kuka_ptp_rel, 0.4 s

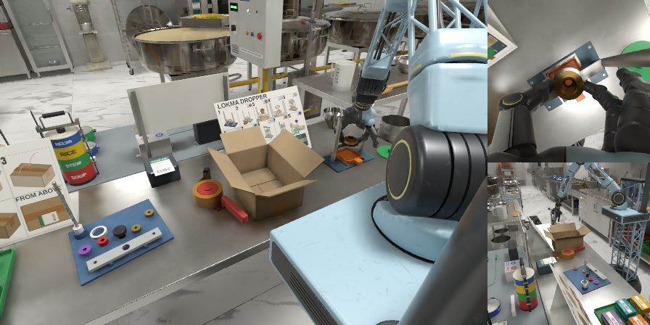R joints 40 43 0 110 8 9 77, 599 -448 908, 24 -18 -95, -56 -83 2, 49, tips 0 -37 176, 30 94 176, 0 36 178, -30 96 176. Torso joints 588. Camera -86 406 1470, 74 -37 -56, -46 -89 -3

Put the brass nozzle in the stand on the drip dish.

PTP_REL {A1 0.07, A2 0.17, A3 0.05, A4 0.06, A5 0.02, A6 -0.23, A7 -0.06}
GRIP(34.4)
SET_thumb({thumb_x 0.0, thumb_y -3.1, thumb_z 1.0})
SET_middle({middle_x 0.0, middle_y 5.5, middle_z 2.1})
